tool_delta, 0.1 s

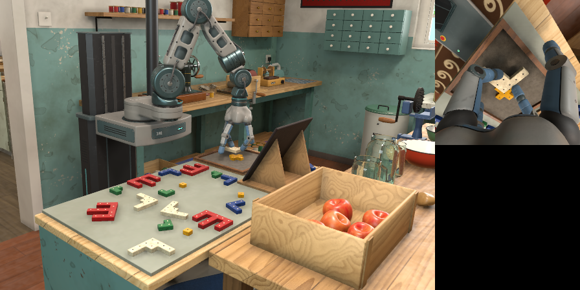R 91 451 1548, 0 100 0, 77 0 -64, 31, tips 0 -25 157, 98 0 156, 0 26 157, -98 0 155. Base. Camera 507, 1 28 96, 100 -3 0

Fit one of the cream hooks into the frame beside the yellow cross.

R500500505500500499485t500506498i500500500m500491496r499500500 B500500500
